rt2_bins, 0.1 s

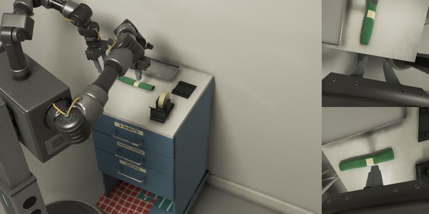R 604 25 65, 0 -1 -100, 27 -96 1, 0. L 519 181 87, 7 -25 -96, -96 -28 0, 45. Base. Camera -454 -1250 1441, 50 53 -69, 72 -70 -2

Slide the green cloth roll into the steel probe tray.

0 126 112 138 128 128 128 255 137 116 125 136 131 128 149 128 128 128
